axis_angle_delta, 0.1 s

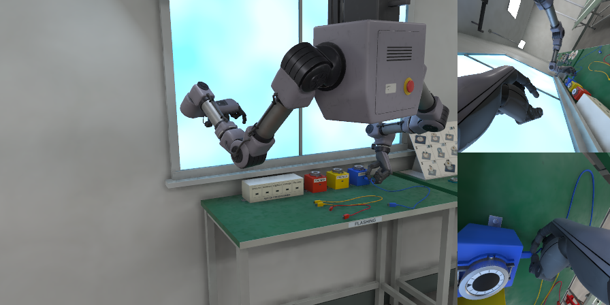R 324 -533 33, 32 73 -61, -64 -30 -70, 0, tips 13 39 109, 21 51 110, 5 44 71, -11 41 63, -27 38 56. L 555 21 338, 23 -68 -69, 45 70 -55, 11, tips 15 -28 125, 22 -65 126, 5 -43 74, -11 -40 66, -27 -37 60. Base. Camera -658 1027 555, 77 -60 -21, -62 -78 -4

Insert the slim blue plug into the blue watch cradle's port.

right position: 0.4 -0.1 0.0; rotation: -0.67 0.38 -0.64 0.1; thumb: 0.3 0.6 -0.3; index: 0.0 -0.6 -0.3; middle: 0.0 0.0 -0.1; ring: 0.0 0.0 -0.1; little: 0.0 0.0 0.0
left position: 0.0 0.0 0.0; gripper: 1.1; thumb: 0.1 0.0 -0.1; index: 0.0 0.0 0.0; middle: 0.0 0.0 0.0; ring: 0.0 0.0 -0.1; little: 0.0 0.0 0.0
base: 0.0 0.0 0.0
